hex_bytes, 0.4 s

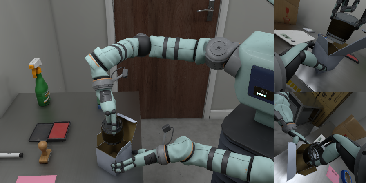R -81 511 644, 7 100 1, 14 0 -99, 39, tips 13 5 105, 13 77 106, 5 38 53. L -41 639 643, -68 38 63, 68 0 74, 81, tips 5 -17 107, 18 -112 88, 3 -111 91. Camera 687, 0 52 86, 100 1 0

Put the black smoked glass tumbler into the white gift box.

7D87F79F9800800800B2B800800800800800800800800800800800800800800800299800800800800800800800800800
